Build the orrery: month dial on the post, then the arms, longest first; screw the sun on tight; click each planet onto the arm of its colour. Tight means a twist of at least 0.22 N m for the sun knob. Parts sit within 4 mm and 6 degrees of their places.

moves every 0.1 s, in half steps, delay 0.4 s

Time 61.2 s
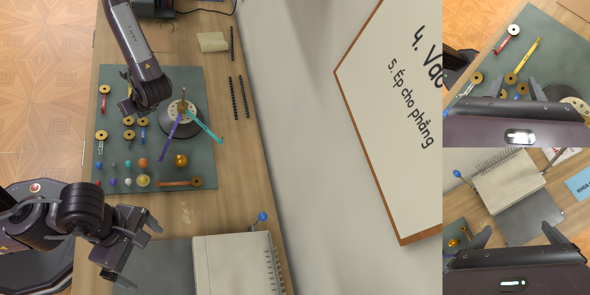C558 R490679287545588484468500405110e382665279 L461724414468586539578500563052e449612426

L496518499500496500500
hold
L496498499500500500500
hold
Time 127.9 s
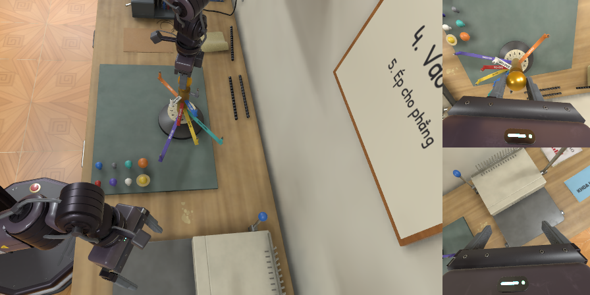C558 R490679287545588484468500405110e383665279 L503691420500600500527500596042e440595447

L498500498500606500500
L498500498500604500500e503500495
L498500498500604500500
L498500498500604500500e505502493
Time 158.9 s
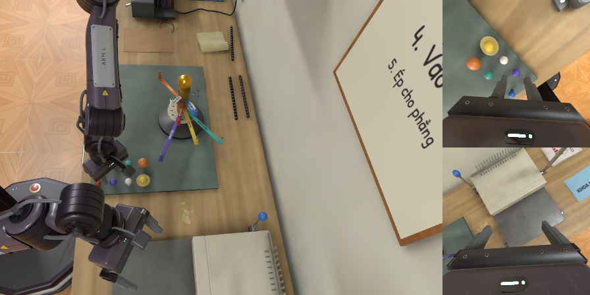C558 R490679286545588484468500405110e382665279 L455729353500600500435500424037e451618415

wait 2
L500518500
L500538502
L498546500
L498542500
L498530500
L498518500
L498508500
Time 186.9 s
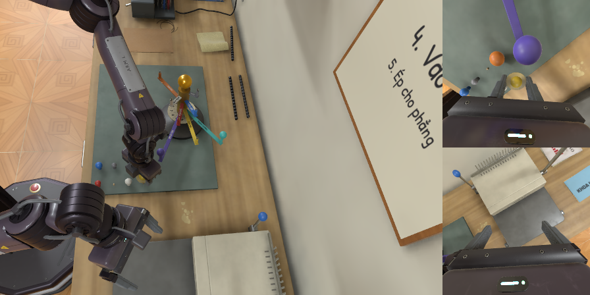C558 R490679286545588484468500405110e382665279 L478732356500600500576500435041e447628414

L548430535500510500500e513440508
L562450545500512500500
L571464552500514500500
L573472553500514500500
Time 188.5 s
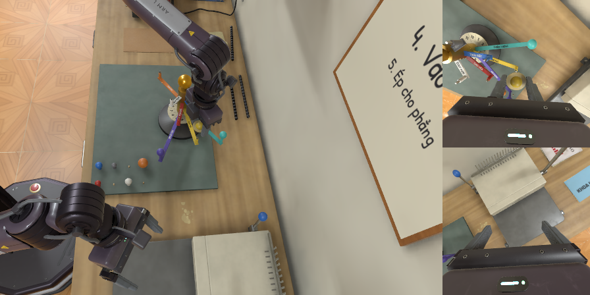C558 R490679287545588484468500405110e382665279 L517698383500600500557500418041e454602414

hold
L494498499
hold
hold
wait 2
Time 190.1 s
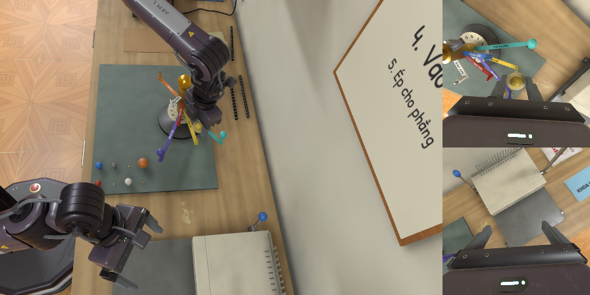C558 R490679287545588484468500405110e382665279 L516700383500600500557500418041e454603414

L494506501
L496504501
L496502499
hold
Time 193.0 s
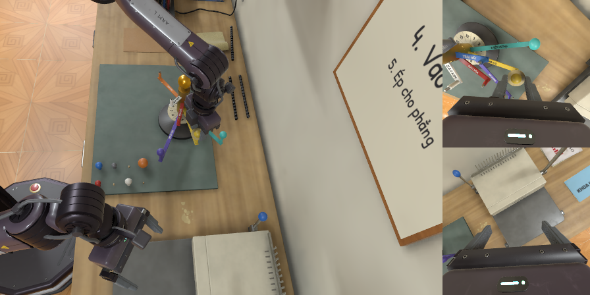C558 R490679286545588484468500405110e382665279 L516705383500600500557500418030e454606412

L496510499
L496512499
L496512499
L496514499
L496518501
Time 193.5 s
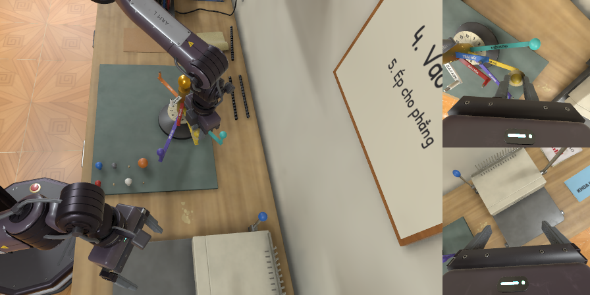C558 R490679287545588484468500405110e382665279 L516705383500600500557500418029e454607412

hold
hold
L496508501
L496500501
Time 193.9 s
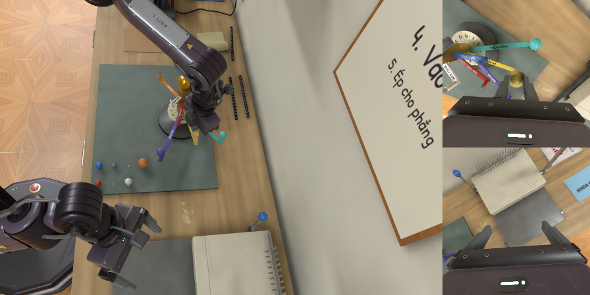C558 R489679286545588484468500405110e382665279 L516706383500600500557500418029e454607410

L496494499
L496490499500500500520
hold
hold
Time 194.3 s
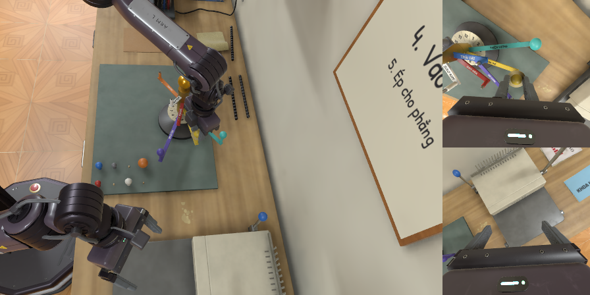C558 R490679286545588484468500405110e382665279 L516706383500600501557500418029e454608410

hold
hold
L496498501
L496500501
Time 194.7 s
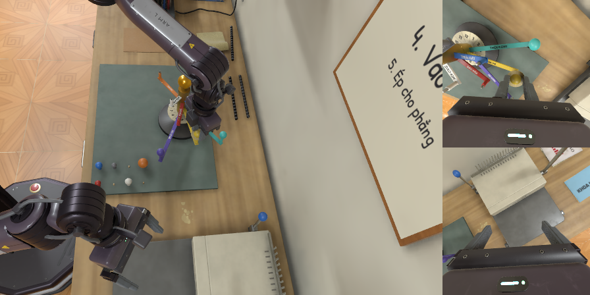C558 R490679286545588484468500405110e382665279 L517706383500600500557501418029e454607411

L494508501
L494514499
L496514499
L496508499
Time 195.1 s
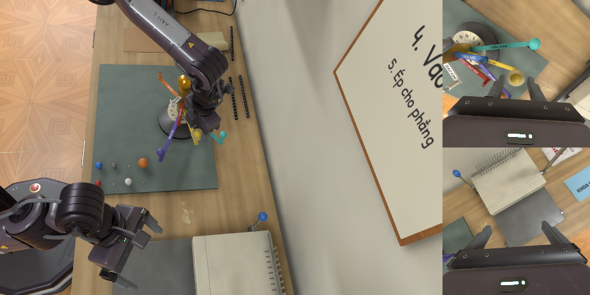C558 R490679286545588484468500405110e382665279 L516705383500600500557501418049e454607411

L494504501
hold
hold
L496496501500500498478
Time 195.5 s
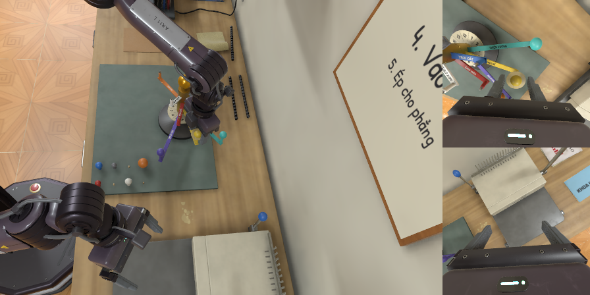C558 R490679287545588484468500405110e382665279 L516708383500600500557501418049e454608410

hold
L496498501500500500500
hold
L494498499
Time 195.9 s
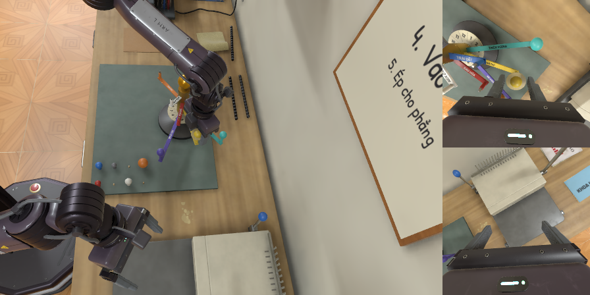C558 R490679287545588484468500405110e382665279 L516709383500600500557501418049e453609410

hold
hold
L494494499
L494490499
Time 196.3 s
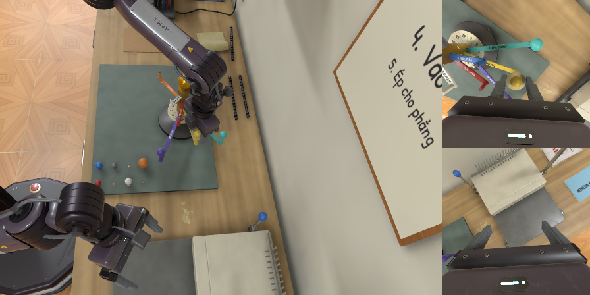C558 R490679287545588484468500405110e382665279 L516709383500600500557500418041e453609410

hold
hold
hold
L494490499500500500511
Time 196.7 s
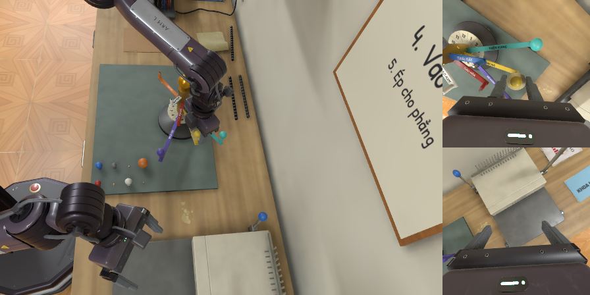C558 R490679287545588484468500405110e382665279 L516709383500600500557500418041e453609411

hold
hold
hold
hold
hold
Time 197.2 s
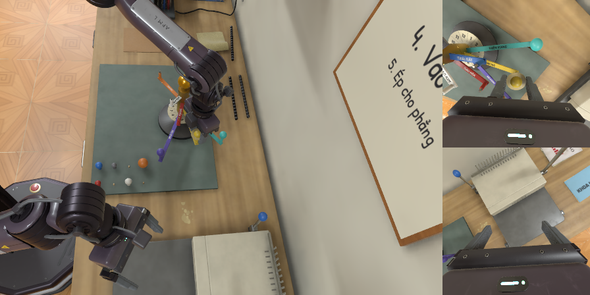C558 R490679287545588484468500405110e382665279 L516709383500600500557500418041e453608411

hold
hold
hold
hold
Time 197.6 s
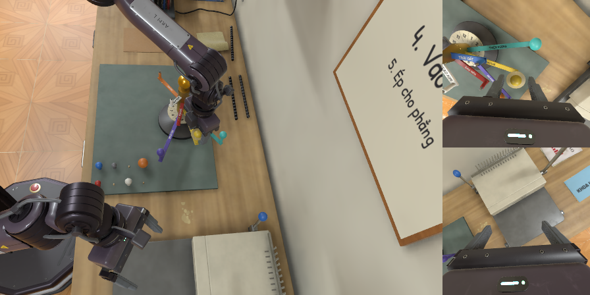C558 R490679287545588484468500405110e382665279 L516707383500600500557500418052e453608412

hold
hold
L492470499
L483446495500502500497
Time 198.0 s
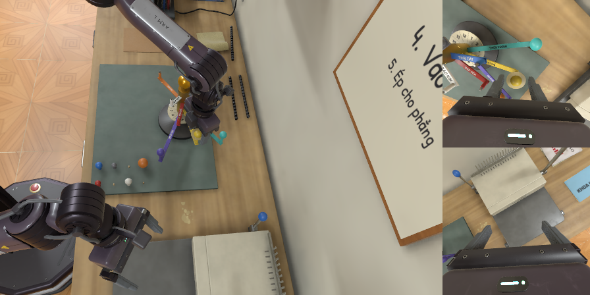C558 R490679287545588484468500405110e382665279 L516708383500600500557500418052e453608411

L449458486500508500500
L413488477500516500500
L399508473500518500500e487496549
L398522471500518502497
L400532469500518502500
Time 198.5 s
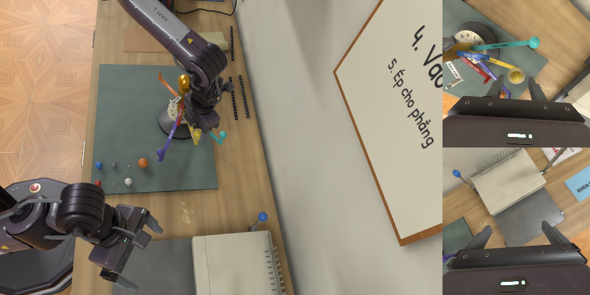C558 R490679286545588484468500405110e382665279 L515702382500600500556500417052e453604415

L404540470500518500500
L421556476498514500500
L441576483500510502500
L464578489500506500500
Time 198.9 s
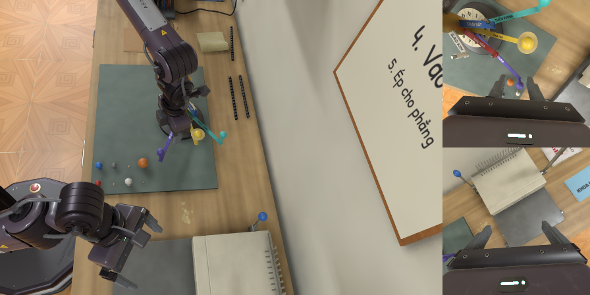C558 R490679287545588484468500405110e382665279 L495703377500600500545500411046e450603427

L481566493500504500500
L490546498500502500500
L491528497
L496512501
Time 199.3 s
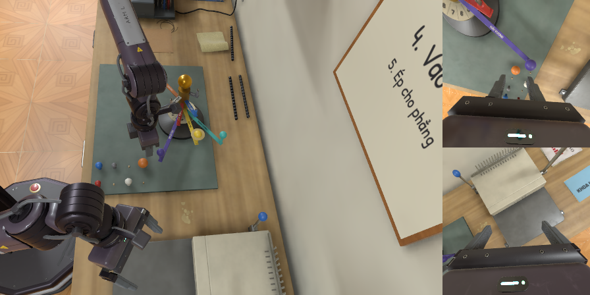C558 R490679286545588484468500405110e382665279 L478716372500600500535500406046e449610429

hold
L498498500
hold
hold
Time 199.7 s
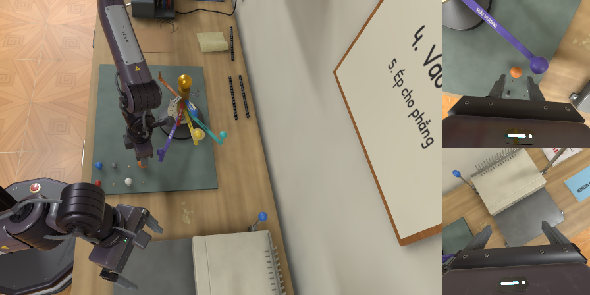C558 R490679286545588484468500405110e382665279 L475727371500600500533500406046e448616426

hold
L500498500
hold
hold
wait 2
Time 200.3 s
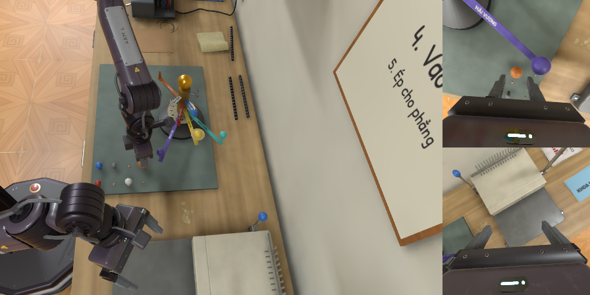C558 R490679286545588484468500405110e382665279 L475728371500600500533500406046e448616426

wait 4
L498518498e504506485
L500538498e503516477
L498544498
L498540500
L496530501
L498518500
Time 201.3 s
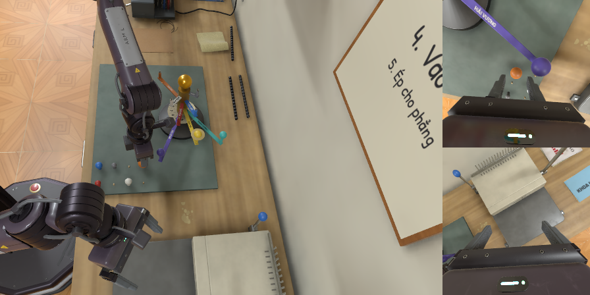C558 R490679287545588484468500405110e382665279 L476730371500600500533500406046e448616425

L498508500
hold
hold
L498498500500500500472
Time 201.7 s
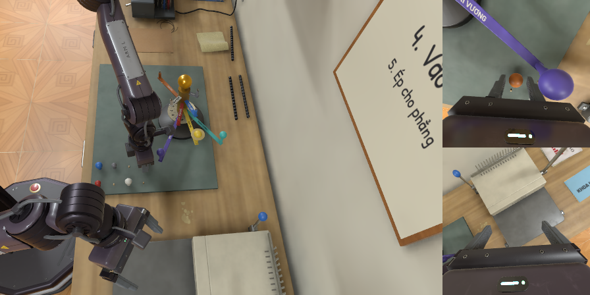C558 R490679286545588484468500405110e382665279 L476738371500600500533500406046e448621421

hold
hold
hold
hold
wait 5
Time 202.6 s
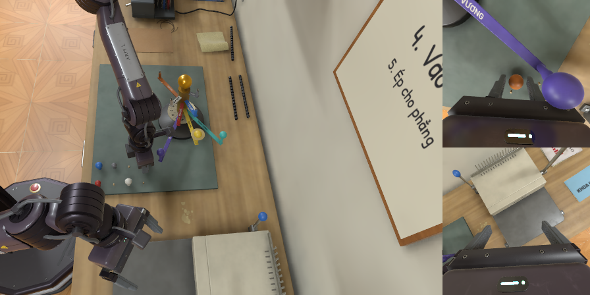C558 R490679286545588484468500405110e382665279 L476740371500600500533500406046e448622421

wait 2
L498492498
L498486498
L498476500
L498464502
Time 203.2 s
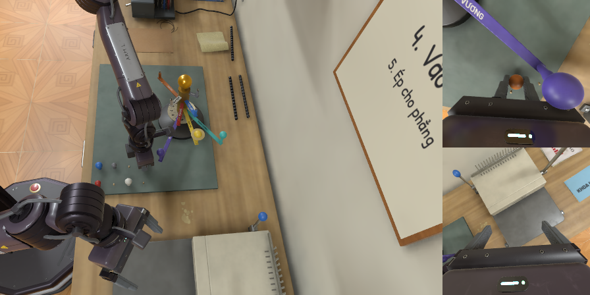C558 R490679286545588484468500405110e382665279 L476740371500600500533500406030e448622421

L498444512
L500430526
L502434552
L504446576
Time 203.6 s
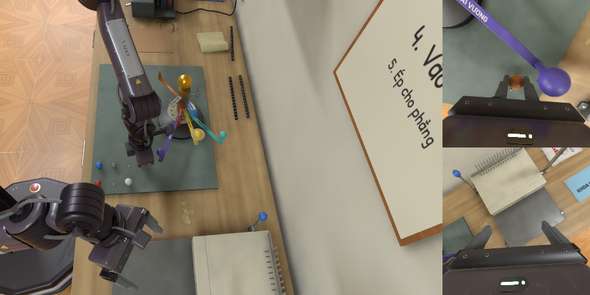C558 R490679286545588484468500405110e382665279 L476736371500600500533500406030e448620422

L506454588e474464565
L506456590e471460561
L506458590
L506458588
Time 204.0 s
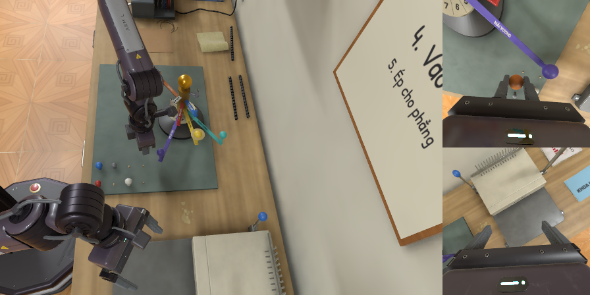C558 R490679286545588484468500405110e382665279 L476722380500600500533500406030e447613432

L506456588
L506456588
L506458590
L506458590
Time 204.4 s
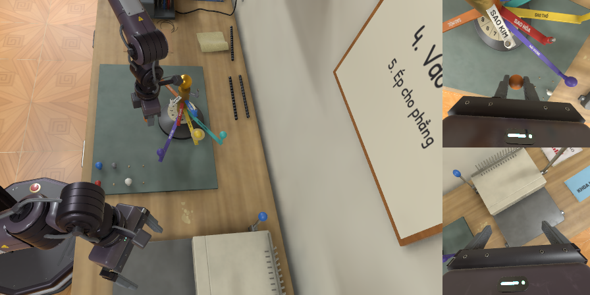C558 R490679287545588484468500405110e382665279 L478713400500600500533500406030e439604447

L506458588
L505460582
L505470572
L503482558e487488510
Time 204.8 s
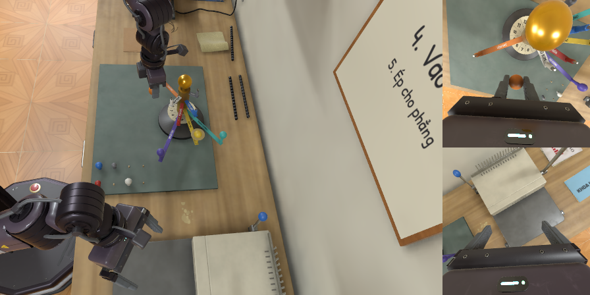C558 R490679287545588484468500405110e382665279 L480704420500600500533500406030e429600459

L500498538e498494500
L501506520
L497506509
hold
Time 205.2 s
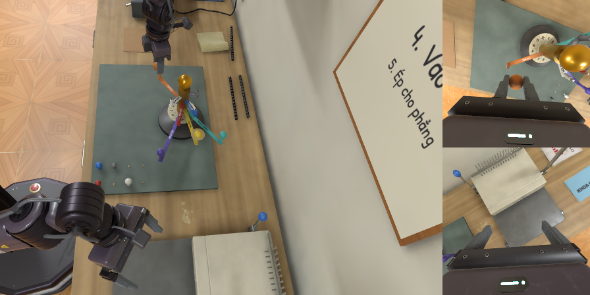C558 R490679287545588484468500405110e382665279 L482697438500600500533500406030e420598465

hold
hold
hold
hold
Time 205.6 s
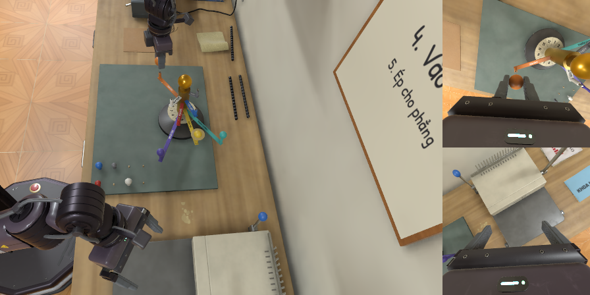C558 R490679287545588484468500405110e382665279 L482698442500600500533500406030e419597466

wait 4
L498508500
L498518502
L498518500
L498512498
L497508496
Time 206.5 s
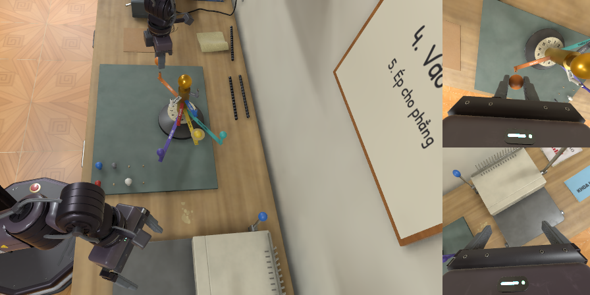C558 R490679287545588484468500405110e382665279 L482698442500600500533500406030e419597466

L496506499
L496506499
L498504498
L498502498
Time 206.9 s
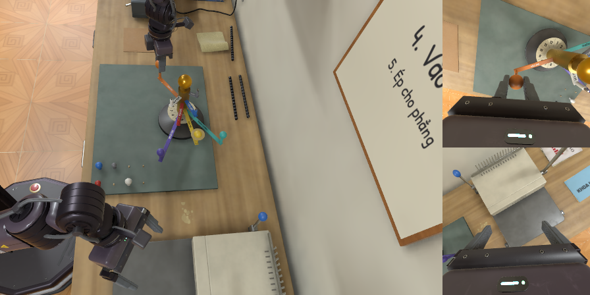C558 R490679287545588484468500405110e382665279 L483702443500600500533500406030e420598465

hold
hold
hold
L498504498
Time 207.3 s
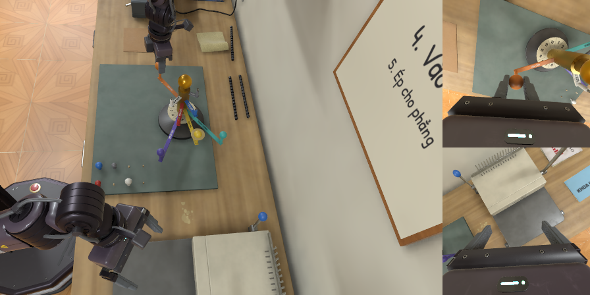C558 R490679287545588484468500405110e382665279 L483703443500600500533500406030e421598465

L498510498
L498512498
L498514498
L498518498
L498520498
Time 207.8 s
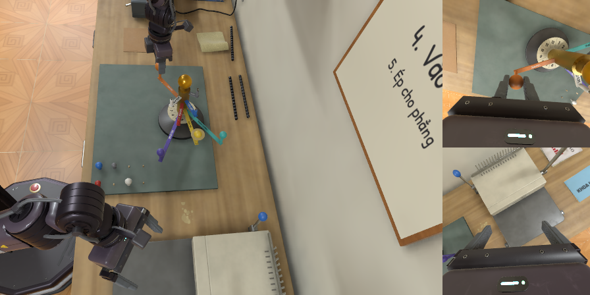C558 R490679287545588484468500405110e382665279 L483704443500600500533500406030e421598464

L498518498
hold
hold
L498508498
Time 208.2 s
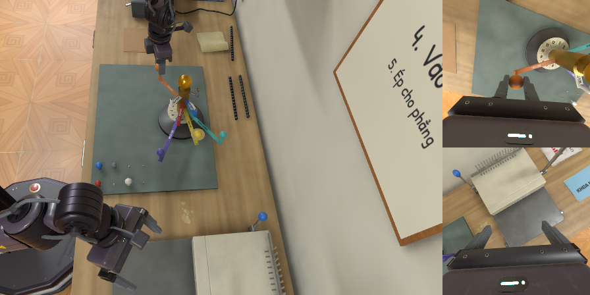C558 R489679286545588484468500405110e382664279 L483705443500600500534500406030e422599464

L498500498
L498494498
L498490498
L498488498
hold
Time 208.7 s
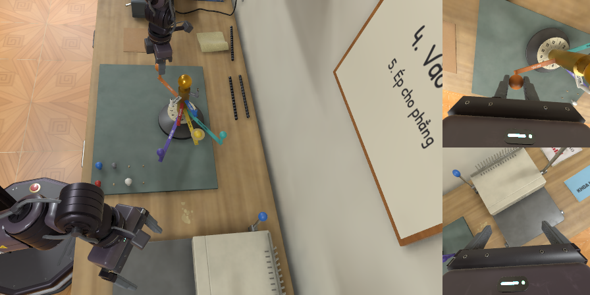C558 R490679287545588484468500405110e383665279 L483705443500600500533500406030e422599464

hold
L498488498500500498514
hold
hold
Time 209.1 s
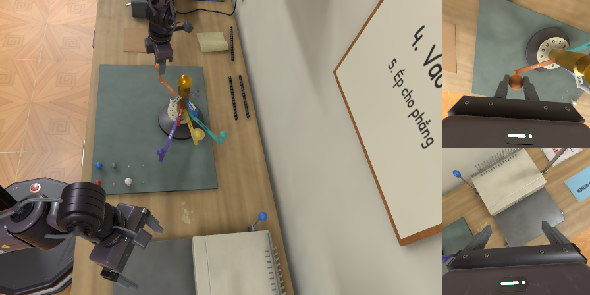C558 R490679287545588484468500405110e382665279 L483705443499600500533500406030e421599464

hold
hold
L498502498
hold
hold
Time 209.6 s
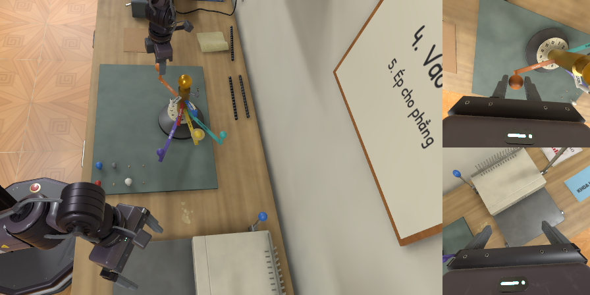C558 R490679287545588484468500405110e382665279 L483704443500600500533500406043e421598465

hold
hold
hold
hold
